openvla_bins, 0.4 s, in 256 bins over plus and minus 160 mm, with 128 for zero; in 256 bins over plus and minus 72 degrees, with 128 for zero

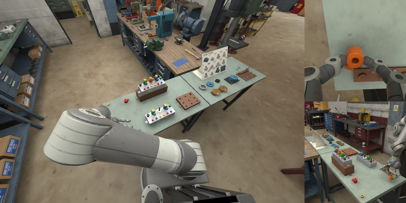R -290 233 826, 4 57 82, 91 -36 20, 29, tips 0 -28 176, 30 118 163, 0 25 177, -30 117 163. Base. Camera 867, 0 -59 -81

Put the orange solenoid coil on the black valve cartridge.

178 82 108 128 105 97 24 128 129 128 128 120 133 128 128 129 128 120 133 128 128 128
